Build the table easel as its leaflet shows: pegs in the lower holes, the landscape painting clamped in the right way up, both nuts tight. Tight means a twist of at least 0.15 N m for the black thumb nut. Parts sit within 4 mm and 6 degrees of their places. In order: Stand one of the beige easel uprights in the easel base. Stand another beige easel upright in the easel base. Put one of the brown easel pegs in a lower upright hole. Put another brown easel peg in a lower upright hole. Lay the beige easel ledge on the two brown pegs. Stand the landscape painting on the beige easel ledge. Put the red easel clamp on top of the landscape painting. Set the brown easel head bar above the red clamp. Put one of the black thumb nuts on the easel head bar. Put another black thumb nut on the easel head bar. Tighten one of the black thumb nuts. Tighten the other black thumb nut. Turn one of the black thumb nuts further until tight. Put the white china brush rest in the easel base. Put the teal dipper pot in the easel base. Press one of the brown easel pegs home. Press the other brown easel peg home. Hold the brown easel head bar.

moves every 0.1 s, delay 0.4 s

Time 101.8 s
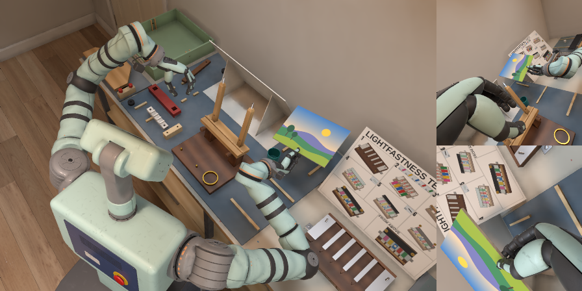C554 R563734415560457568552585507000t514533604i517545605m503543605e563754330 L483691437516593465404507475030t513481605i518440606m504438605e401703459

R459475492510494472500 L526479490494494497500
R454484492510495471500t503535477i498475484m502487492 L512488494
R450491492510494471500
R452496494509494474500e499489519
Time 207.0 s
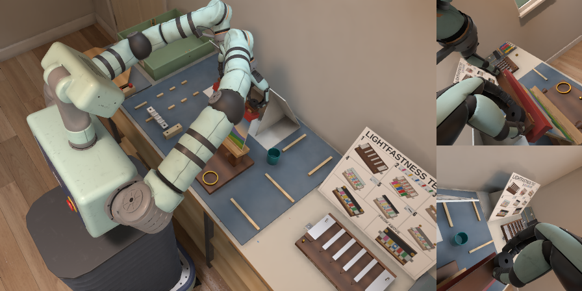C554 R531719453484598486587507451026t513520604i518558605m504559606e505665397 L508719482483598486434499575026t512480605i518440606m503442605e434699496

R499499498510447509500 L500498497509449507500
R499498497510445509500m500501500 L501498497510448507500m500499500
R500499497510445508500 L500499498509447507500
R500500498510446509500 L500498499509447507500
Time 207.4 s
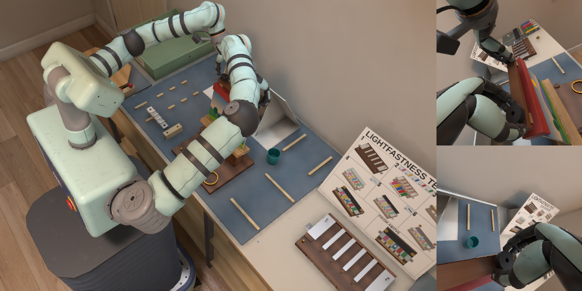C554 R531719453484598485599517500033t513516604i518562605m504562605e518668384 L507719482482597486407488534033t512483605i518437606m503438606e426698502

R500499499509446509500 L500498499509447507500
R500499499509445509500 L500498499509447508500
R500500498509445509500 L500498499509447508500
R499500499510445509500 L499498499510447508500
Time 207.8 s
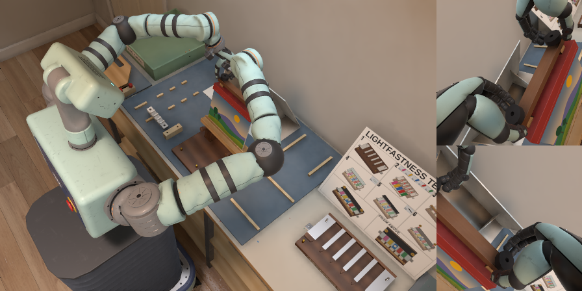C554 R531718453484598485554521581034t513516604i518563605m504563605e530683368 L508719482483597486419478446034t512484605i518436606m503437606e425684501

R498500500509449509500 L499497499510451507500
R498499499508454507500 L499497499508456506500
R498499500506467505500 L498498499506468505500
R497499501503485502500 L498498498503486502500
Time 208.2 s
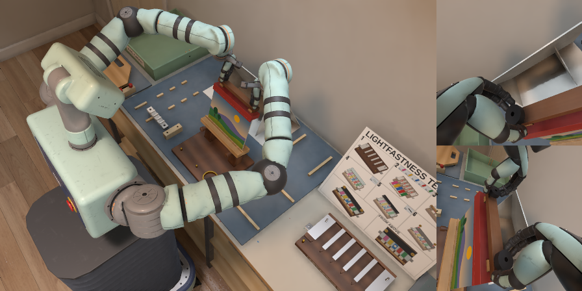C554 R531718452484598486483511598034t513516604i518563605m504563605e531696368 L508719482483597485477482405034t512484605i518436606m503437606e437669486

hold
R497498499 L498498499500500500500
hold
hold
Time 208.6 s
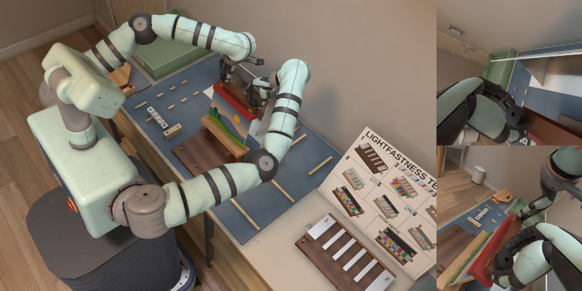C554 R532719452483598487438499579035t513516604i518563605m504563605e528698378 L508719482483598487524491403034t512484605i518436606m503437606e446665473

R499499499499502499500t500505500i500496500m500496500 L499499499499502500500t501494500i500506500m500506500
R499499500498504499500 L499499499499504500500
Ri500496500m500495500 L498499499t500494500i500506500m500506500
R498498499t500504500i500496500m500495500 L498499499t500495499i500504499m500502499
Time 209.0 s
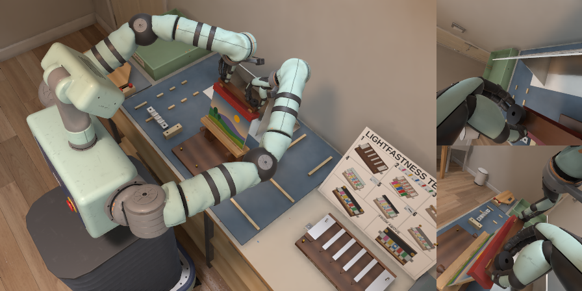C554 R531719452483598487438500579035t513516604i518563605m504563605e528698378 L508719482483598487524491403034t512484605i518436606m503437606e447665472

Rt500507498i500495499m500498499 Lt501487496i500509497m500504498
R499498499500503500500t502523493i499486496m500494498 L499499499499503499500t502480494i499513496m500506498e501507505
R499498499498516498500t504535484i499477491m500489496 L498499499497515498500m501506498
R498498500495531495500i499478491m500489496 L498499500495530496500t501481494i499514496m501507498
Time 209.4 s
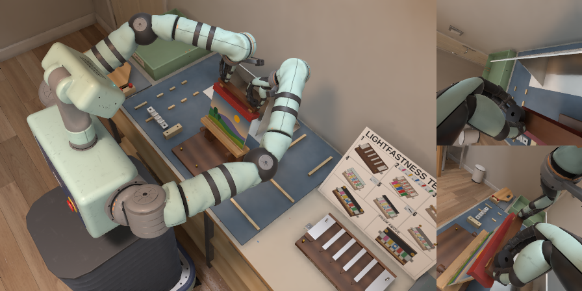C554 R531719452483598486441502581025t513520604i518558605m504558605e528698377 L508719482483598486520490403024t513479605i518442606m503443606e446665473

R497498500492543493500t505531487m500488496 L497499499493542494500t501484495i500512497m501506498
R498498500491551492500t504527489i500480493m501490496e507486480 L497499499491549493500t501482495i500513497
R498498500491554492500t504523491i500483495m501492497 L497499500490552492500t501481494i499513496m500507498
R498498500491554492500t503519493i500487496m501495498 L498499501489553492500t501483495i499512497m500506498
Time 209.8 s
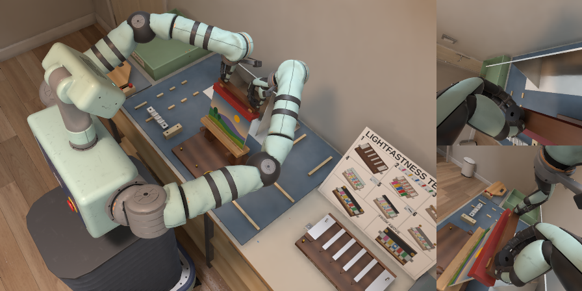C554 R532719452483598485471509595021t512524604i517557605m503557605e530698371 L509719482482597487488484402021t513477604i518443605m504443605e442667481

R499498501491555492500t503515496i499490498m500496499 L498499501489553492500t500485495i499510497
R500498501491555491500t503512497i499492498m500497499 L498499501490553492500t500487496i499509497m500505498
R499498500491555491500t503510497i499493498 L498499501490554492500t500488497i499508498m500504499
R499498499491555491500t502509498m500497499 L498499500490553492500t500489497
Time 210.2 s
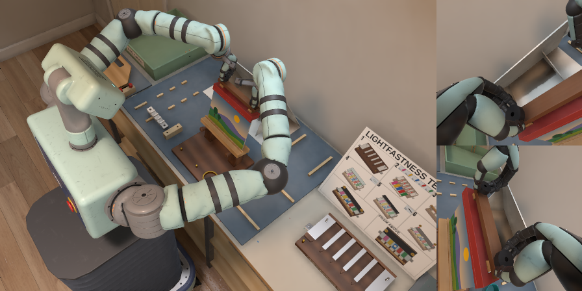C554 R531719452483597485541521589021t512523604i518557605m504556605e532687366 L508719481482597487427478435021t513477604i518443605m503443605e429680498

R500498499491555491500 L499499500490553492500t500488497
R500498499491554491500t502514497i499490498m500496499 L499499499490552493500
R500498499491549492500t502518495i499488497m500495499 L500499499491548493500
R499497499492541494500 L500499498493540494500
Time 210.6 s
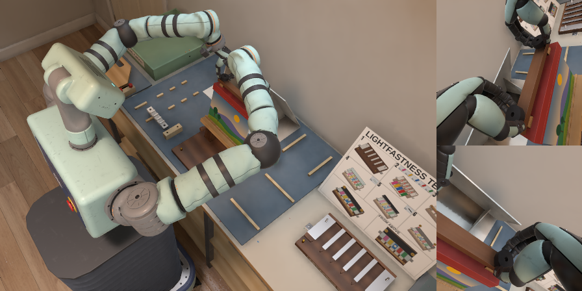C554 R531719453483597486595520524022t513522604i518557605m504557605e523671378 L508719482482598487402484512022t513478604i517443605m503443605e424695503

R499497498496524496500 L499499497496523497500t499490497
R499497498t503516495i499490497 L499498497499508499500i500508498
Rt503514496i499491497
Rt503512497i499492498m500496499 Lt500489497
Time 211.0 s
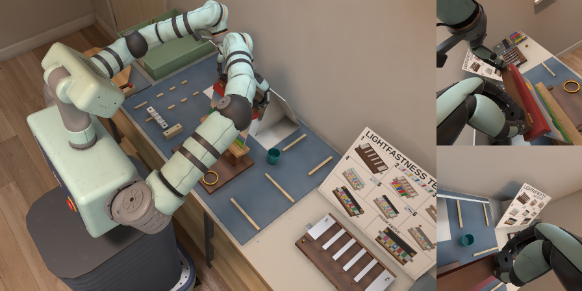C554 R531719453483597486585508448022t512522604i518557605m503556605e506666396 L508719482483598486437500578022t513478604i517442605m503443605e434699496

Lt500487497i500509498
Rt502511498m500497499 Lt500486496m501505498
R499497498t502510498 Li500510497
Ri500492498
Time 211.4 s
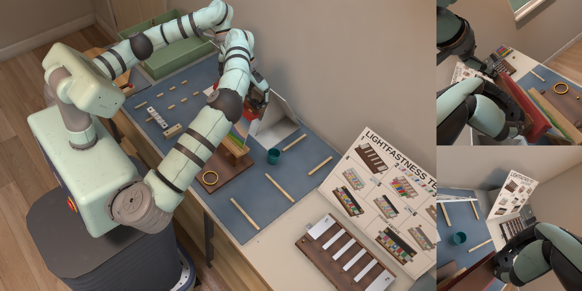C554 R531719453483598486584507446022t513522604i517557605m503556605e504666398 L508719482483598486440501580022t512478604i518443605m503443605e435699495

Rt501509498i500493499 Lt501487497i499509498
R500497498t501508498i500494499m500498499
Rt501507498
Rt501506499i500495499
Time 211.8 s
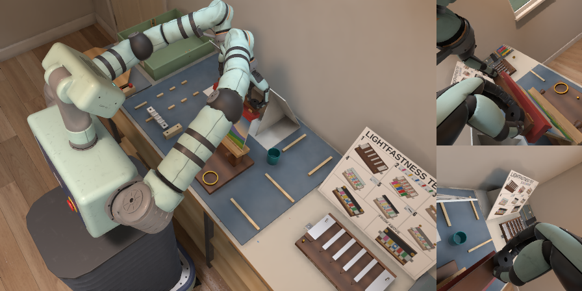C554 R531719453483598486584507446022t513522605i518557605m503556605e504666398 L508719482483598486439500580021t512478604i519444605m504443605e435699495

R499497498500499500500t500503499i500498499m500499499 L499499499500499500500t501493499i500504499m500502500
R499497498500497500500t500501500i499500500m500500501 L499499499501497500500t500500499i501500500m500501500
R499497498501497500500t500499500i500501500m500501500 L499499498501497501500t500501500i500499500m500499500
Rt500499500i500502500m500502500 Lt500501500i500498500m500498500
R499499498501491502500t500498500i500502500m500503500 L499498498501491501500t500502500i499498500m500497500
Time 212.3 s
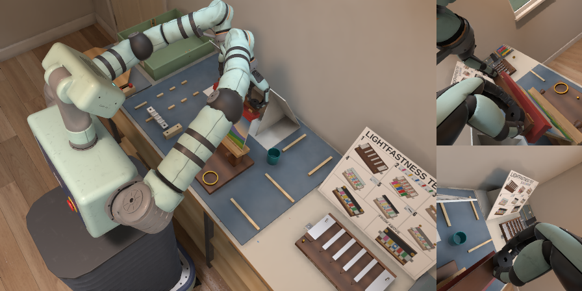C554 R532719453483598486585507447024t513521605i518558606m503556605e505666398 L508719482483598486438500579023t512479605i518443606m503443606e435699495

R499500499504477504500t500497500i500503500m500504500e522504481 L499498499504477503500t500502500i500497500m500497500
R499499498507463506500t500495500i500505500m500505500 L499498499507464505500t501504500i500495500m500496500e480501514
R499499497508453507500t500497500i500503500 L499498498509454507500
R499499498509447508500 L500498497509449507500
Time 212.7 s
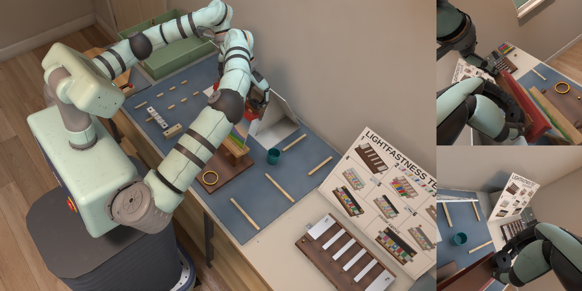C554 R531718453483597485588508454027t513520605i518560606m503558605e506665396 L508719482482597486433499574026t512481604i518441606m503441606e434699497

R499499498510445509500 L500498497509447507500i499500500
R500499498510445509500 L500498498509447507500
R500499498510445509500 L501498499509447507500
R500500498509445509500 L501498499509447507500
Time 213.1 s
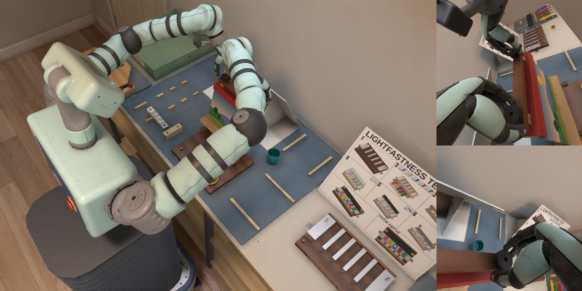C554 R531718453483597485593520531035t513516605i518564606m503563606e522670379 L507719482482597487402483506034t513484604i518437606m503437606e424695503

R500500498509446509500 L500498499510447507500
R499500499510446509500 L499498499510447508500
R499500499510445509500 L499498499510447508500
R499500499509448509500 L499498499509450507500
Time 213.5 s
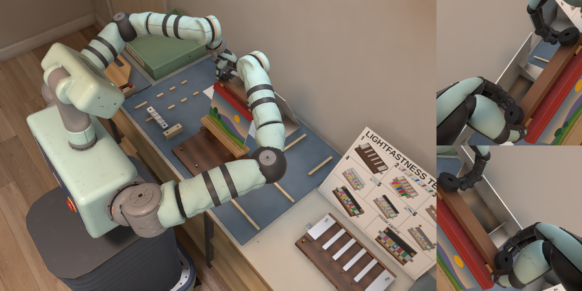C554 R531718452484598485545521587035t513516605i518564606m503563606e531686366 L508719482482597486424477439034t513484604i517437606m503437606e428680498

R498500500507454508500 L499497499508456507500
R497499500505467505500 L499497499506468505500
R497498500503485502500 L498498499503485502500
hold
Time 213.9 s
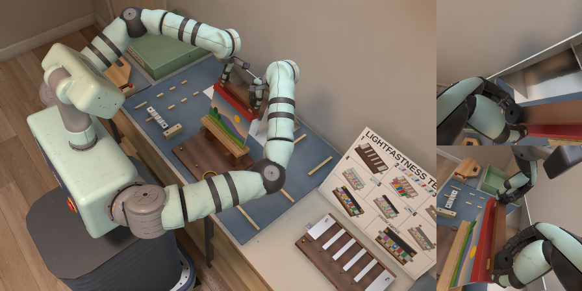C554 R532718452483598486465507593035t513516605i518564606m503563606e531697371 L508719482483598486494485401034t513484604i517437606m503437606e441666481

hold
hold
L499498499
hold
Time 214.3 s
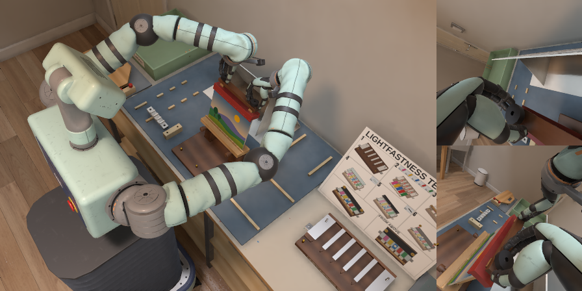C554 R532718452483598486438500579035t513516605i518564606m503563606e528697378 L508719482483598486524491403034t513484604i517437606m503437606e447665472

R498500500
R498500500
R498499500
hold
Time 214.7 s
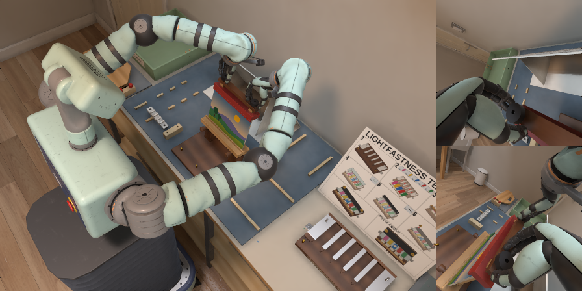C554 R532718452483598486439500579035t513516605i518564606m503563606e528697378 L508719482483597486524491403034t513484604i517437606m503437606e447665472

hold
R498499499500502499500t500504500i500495500m501497500 L498499500500502499500t500497500i500504500m500504500
R498499499500503499500t500506500i500493500m501494500 L499499500500504499500t500495500i500506500m500506500
Rt500506500i500493500 L499499500t500495500i500506500m500506500
R498498500500501500500t500502499i500497499m500499499 L498499500t500496500i500501499
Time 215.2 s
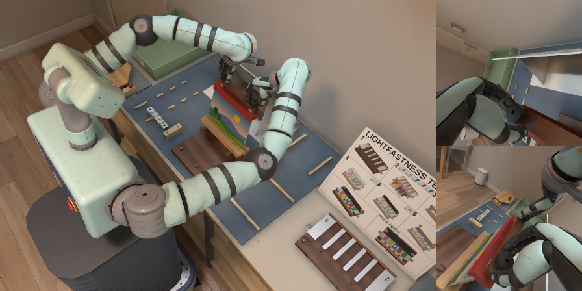C554 R531719452483598486439500579035t513516605i518564606m503563606e528697378 L508719482483597486524491403034t513484604i517437606m503437606e447665472

Rt500508498i500493498m500498499 Lt500498500i500504499m500501499
R499499499499503499500t501512497i500491498m500497499 L498499499499503499500t501488497i500510497m500504498e500505505
R499498499497515497500 L498499499497515498500t502479493i500517495m500507497e492508518
R498498500495530495500t501513497i499491498m500496499 L498499500495529496500t502475491i499519494m500508497
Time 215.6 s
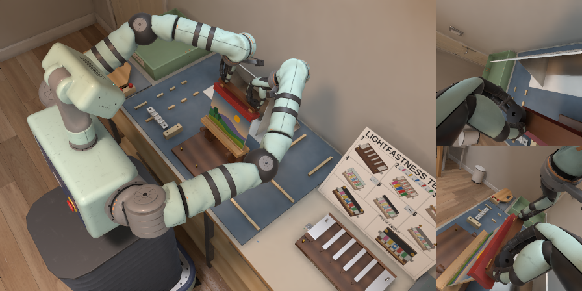C554 R531719452483598486441501581025t513520605i518557606m504558605e528698377 L508719482483598487520490403025t513480604i517442606m503443606e446665473

R498498500493543494500t501514496i499490497e509497476 L498498500493541494500t502478492i499518494m500506498
R498498500492551493500t502516496i499489497m500494499 L498498500491549493500
R498498500491554492500 L498498500490552492500t501481494i500516496
R498499500491555492500m500495498 L497498500490553492500t501484495i500514496m501504499
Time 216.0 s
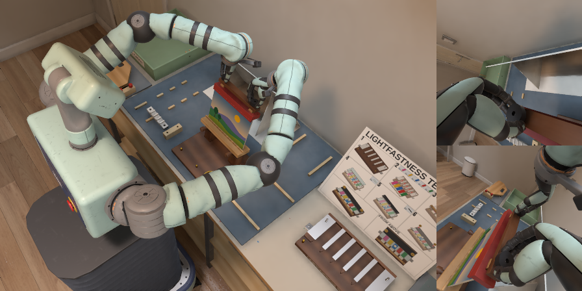C554 R531719452484598486462507592022t513522604i518556606m504558605e530697371 L508719482483598487497486401020t513477604i518443605m503446604e441667481

R499499500492555492500t502514496i499491497 L497498501490553492500t501487496i499512497m501503499
R499498500492554492500t502510498i499493498m500497499 L498499501490552493500t501491498i499510498m500502500
R499498500491554492500t502508498i500495498 L499499500490552493500t500494499i499508498m500501500
R500498499490555492500t501507499i500495499m500498500 L499499500490553492500t500495499i500506498
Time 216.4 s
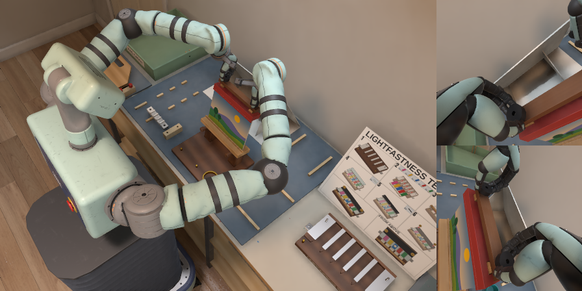C554 R531719452483598486551521584021t513522604i518555606m504557605e532687365 L508719482483598487421478443020t513478604i518443606m503446605e428680498

R500498499490555492500i500496499 L499499500490553492500t500496499i500505499m500499500
R500498499491553491500i499495499m500498499 L499499499490552493500t499497499i500504499
R500498499492548492500i499496499 L499499499491547494500t499495499i499507499m500501500
R500497498493541493500t501507498m500499499 L499499498493539494500t499492498i499510497m500502499
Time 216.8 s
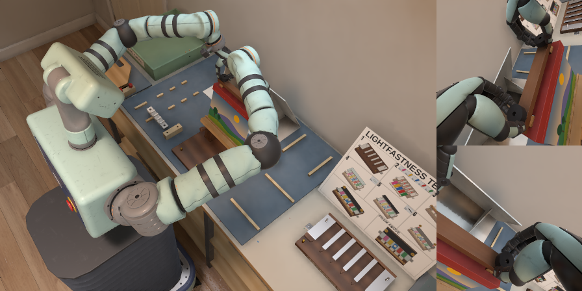C554 R531719453483597486595521525022t513522605i518555605m503557605e523671377 L508719482483598487402484511022t513479604i518443606m503445605e424695503

R499497498496524495500t501506499i500497500 L499498497496523496500t500489498i499512497m500504499
L499498497499508499500t500490498
Rt501508499i500496499 Lm501503499
Rt501507498 Li500509497m501502499
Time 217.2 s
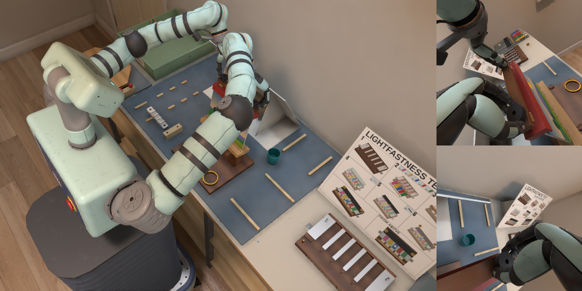C554 R531719453483597486588509452023t513521605i518555605m503557605e507665396 L508719482483598486432499573022t513478604i518442606m503445605e433699497

Rt500506499i500497499 Lt501492498i500508498m500501500
Rt500504499i500498499m500499500 Lt501493498i500507498
R500497498t500505499i499497499 Lt500496499i499505499m500499500
R500497497t501507499 Lm501500500
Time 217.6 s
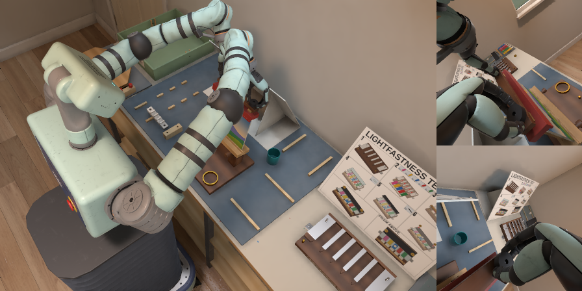C554 R531719453484598486584507447023t513521605i518556606m503557605e505666398 L508719482483598487437500578021t513478604i518443606m504445605e434699496

Rt501508498i499496499m500498499 Li499506499
Rt501509498i500495499 Lt501494498i500508498m500502499
Rt501508498 Lt501494499
Ri500496499
R500498498500499500500t500504499i500498499m500499500 L499498499500499500500t500497499i500504499m500501500
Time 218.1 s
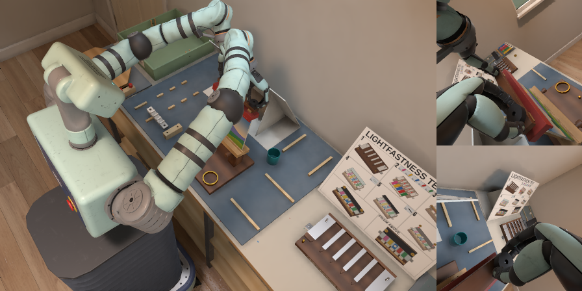C554 R531719453484598486585507447023t513521605i517556606m503557605e505665397 L508719482483598487437500578022t512479604i517442606m504444605e434699496

R499498498501497501500t500501500i499500500m500500501 L499498499501497501500t500499500i499500500m500499500
R499498498501497501500t500499500i500501500m500501500 L498498499501497501500t500501500i500499500
Rt500499500i500502500m500502500 Lt500502500i500498500m500498500
R499498498501492501500t500498500i500503500m500503500 L499499498501492501500t500502500i500498500m500497500
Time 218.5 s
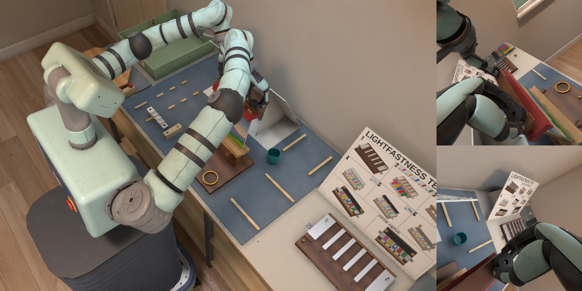C554 R531719453484598486585507447023t513521605i518555606m503557605e505665397 L508719482483598487437500578022t513479604i518443606m503445605e434699496

R499499498504477503500t500498500i500503500m500504500e521502481 L500499499504478503500t500503500i500497500m501497500
R499499498506463506500t500496500i500506500m500505500 L499498499507464505500t500504500i500496500m500494500
R499498498508453508500m500503500 L499498497508454506500
R499499498510447508500 L500498497509450507500e485485509
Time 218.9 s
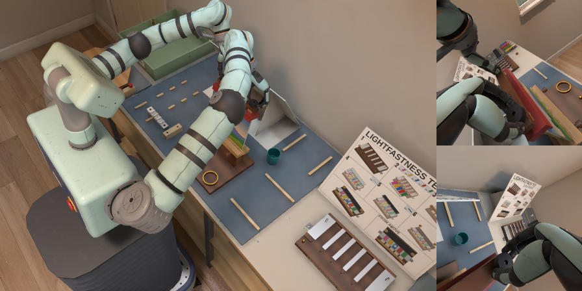C554 R531719453483598486587508451026t513519605i518557605m503558605e507665395 L508719482483598487434498575026t512480604i518440606m503443605e433699497

R499499497510445508500t500499500 L500498498509448507500m500499500
R500499497509446509500 L501498498509448507500i500500499
R500499498509446509500 L501498498509448507500
R500499499510446509500 L500499499509448507500
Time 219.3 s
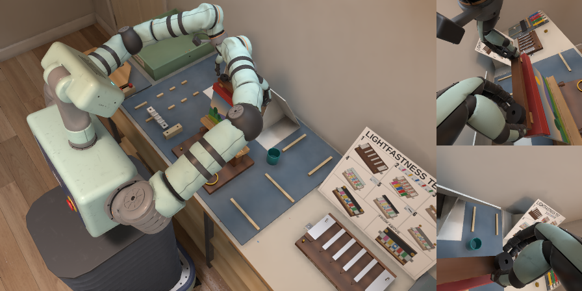C554 R531719453484598486596519521035t513515605i518563606m503563605e522670378 L507719482482598487402484515035t512484604i518436606m503437605e424695503

R499499499510446509500t500501500e508541492 L499498499509448506500
R499500499509445509500 L499498499509448507500
R499500499509445509500 L499498499510447508500
R499500499509449509500 L500497499509450507500
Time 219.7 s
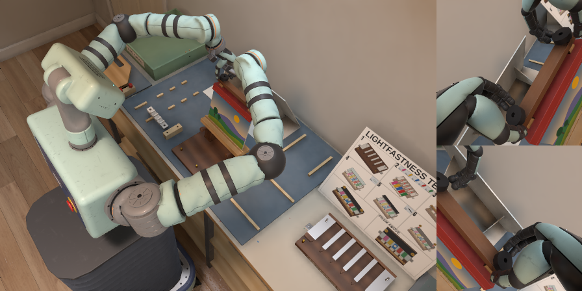C554 R531718452484598485545520587036t513515605i518563606m503563605e532686366 L508719482482597486424478439035t512484604i518437605m504437605e427680499

R499500499508454507500 L500497499508456506500
R498499500506467505500 L498497499506469505500
R496498501503485502500 L498497499503486502500
hold
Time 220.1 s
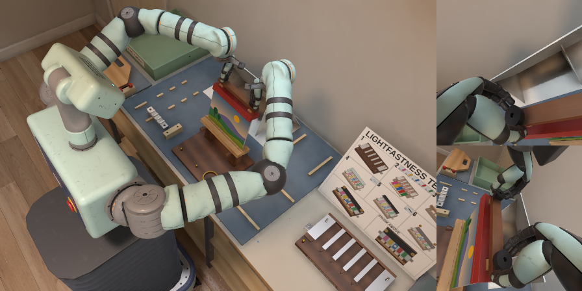C554 R531718452484598486474510596035t513516605i518563606m503563605e531698371 L508719482483598486484483403035t512484604i518436605m504437605e440667482

hold
hold
R499499499
hold
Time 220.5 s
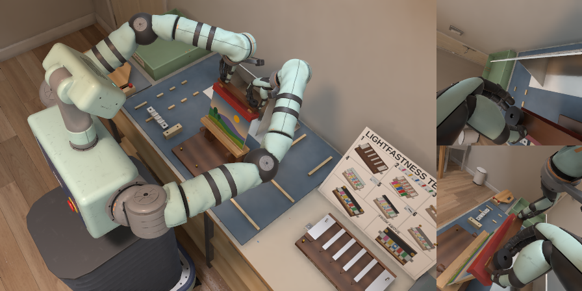C554 R532718452483598487439500579035t513516605i518563606m503563605e528698377 L508719482483598487522490403035t512484604i518436605m504437605e446665473

R499500500 L498500499
L498500500
L498499500
hold
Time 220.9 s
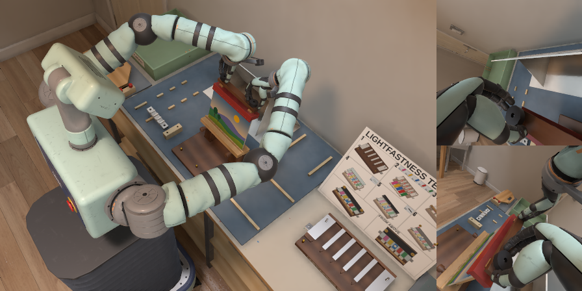C554 R531718452483598487439500579035t513516605i518563606m503563605e528698377 L508719482483598487521491403035t512484604i518436605m504437605e446665473

hold
R498498499499502500500t500504500i500497500m500497500 L498499499500502500500t500498500i500502500m500502500
R498498499499504500500t500506500i500494500m500495500 L498498499499503500500t500496500i500504500m500505500
Rt500506500m500495500
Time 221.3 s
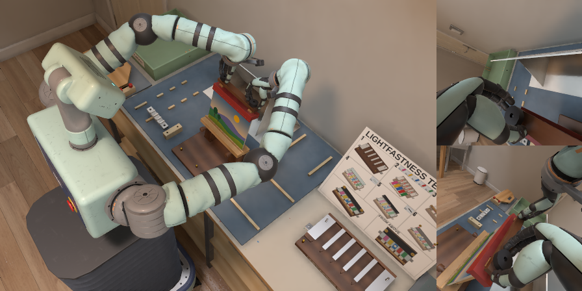C554 R531719452483598487439501579035t513516605i518563606m503563605e528698377 L508719482483598487521490403035t512484604i518436605m504437605e446665473

R498499499i500495500m500495500 Lt500496500i500503500m500505500
Rt500510497i500494498m500498499 Lt500496500i500504500m500504500
R498498500500503500500t502520493i500487496m500495498 L498499500500503499500
R498498500497516498500t502524491i499485495m500494497 L498499499497515498500t501500500i500499500m500501500
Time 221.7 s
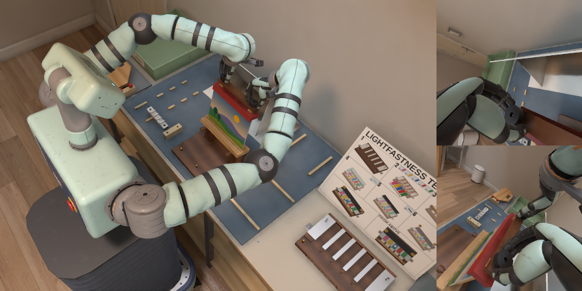C554 R531719452483598486442501581025t513521605i518559606m503558605e528698377 L508719482483598486519490402028t512481604i518440605m504441605e446665474

R498498499494530495500t503521493 L498499499495529496500t502485496i500507498m500505498e482510530
R497498499492542493500m501493498 L498498499493541494500t503471489i499517494m500509496
R497498500492551492500m501494499 L497498500491549493500t503467485i499522492m500512495
R498498501492554492500t503518494i500487496m501495499 L497498501490552492500t502471487
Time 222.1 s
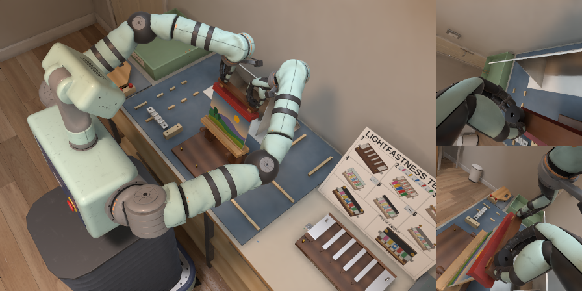C554 R531719452482597486451504587021t512524604i518558605m503557605e529698374 L508719482482597486508488401025t513480604i518442605m504443605e444665477

R498498501491554492500t503517495i500488497 L498498501490552492500t502473488m501511496
R499498500490555492500t503515495i500489497m500496498e491466514 L498498500490552492500t502476491i500518495m501510497
R499498500491555492500t503514496i499490498m500497499 L498498500490552493500t501479492i500516495m501508497
R499498500491554492500t503513497 L499498500490552493500t500483494i500513497m501506498e492539509
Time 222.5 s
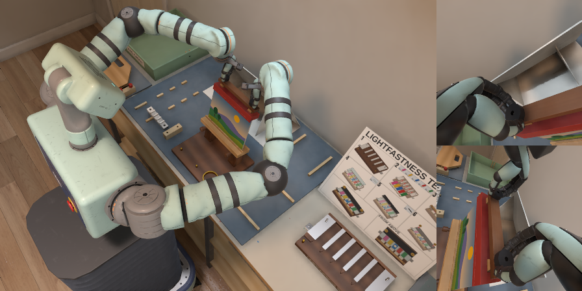C554 R531719452483597486532519593021t512523604i518557605m504556605e532691365 L508719481482598487433478428019t514476604i517442605m503445604e431675495

R500498500490554491500i499491498 L499498500490553492500t500487496i499510497m501505498
R500498499489555491500 L499499500490553492500t500490498i499507499m501504499
R500498499490554491500t502512497 L499499499491551493500t499492498i499506499m500503499
R500497499491549492500t502511497i500492498m500498499 L499499499492547494500
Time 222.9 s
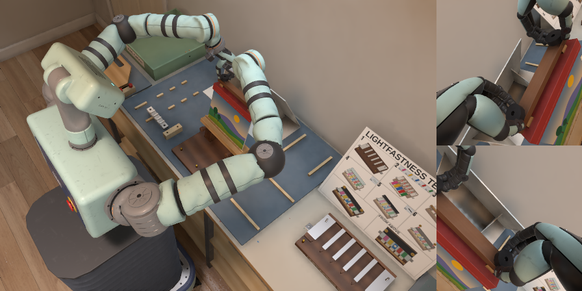C554 R531719453482597487591522535022t513523604i518557605m504557605e527675373 L508719482482598487402482502020t513477604i518442605m503444605e423691503

R499497498492541493500 L500498498493540494500t499492498
R499497498496523496500t502510497i499493498 L500498498496523496500t499493498
R499497498499507498500t502511497i499493498 Lt499492498i500507498
Rt502512497i499492498 Li500508498
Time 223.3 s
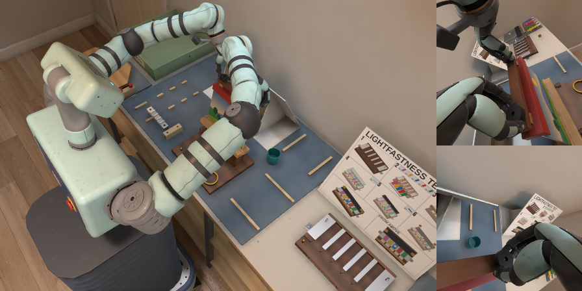C554 R531719453482597486590511457022t513522605i518557605m503556605e510665392 L507719482483598486428497570022t513477604i517442605m503444605e431699499

Rt502514496i500490497m500497499 Lt500489498i500508498m501504499
Rt502516496 Lt501488497i500509498m501505499
Ri499489497m500496499
R500497498 L499497498i500508498
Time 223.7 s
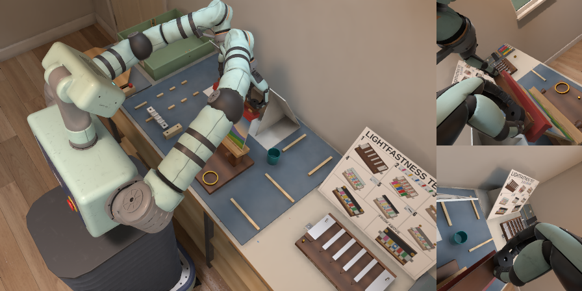C554 R531719453483598486584507446022t513522604i518558605m503557605e505665398 L508719482483598486438501578022t512478604i518442605m503444605e434699496

R500496498 Lt500490497i499507498m500504498
Rt502514496i500490497m500497499 Lt500492498i499506499
Rt502513497i500491498 L499497498t500493498i499505498m500503498
R499497497t502512497i500492498m500498499 Lt500492498i500506498m500503499
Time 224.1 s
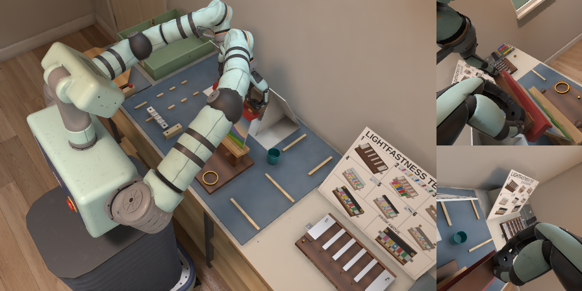C554 R531719453483598486584507446022t513523604i518557605m503556605e505665398 L507719482483598486438500578021t513478604i518442605m504444606e434699496

Rt502511497 Lt500491498
Lt501487497i500509498m500505499
R499498498500499500500t501505499i499496499m500499500 Lt500494498i500504499m500502499
R499498498500497500500t499500500i499500500m500500501 L499498498501498501500t500501500i499500500m500500499
